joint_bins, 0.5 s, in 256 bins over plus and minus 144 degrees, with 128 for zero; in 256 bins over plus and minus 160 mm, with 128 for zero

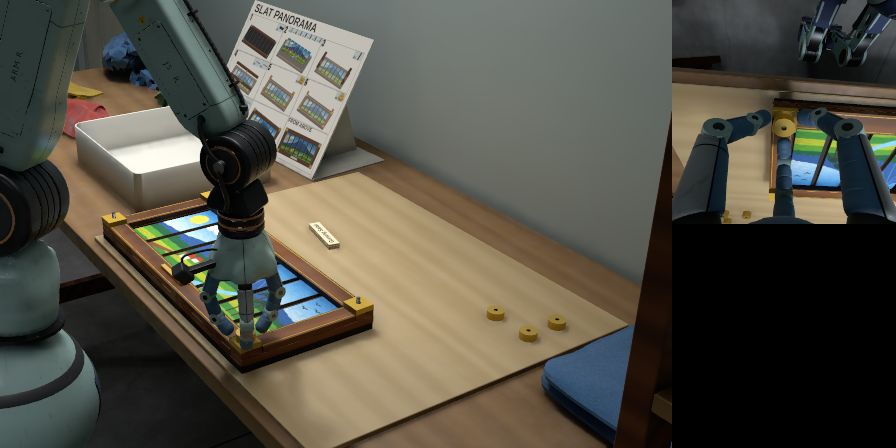R joints 47 1 138 15 34 -124, 191 -218 867, 1 0 -100, 42 91 0, 35, tips 0 -25 147, 22 13 146, -22 13 147. Torso joints 177. Base. Camera -339 -1215 1561, 51 75 -43, 83 -55 2

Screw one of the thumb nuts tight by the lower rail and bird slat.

128 128 128 128 128 93 15 128 133 128 123 125 128 135 124 128 128 128 128 128
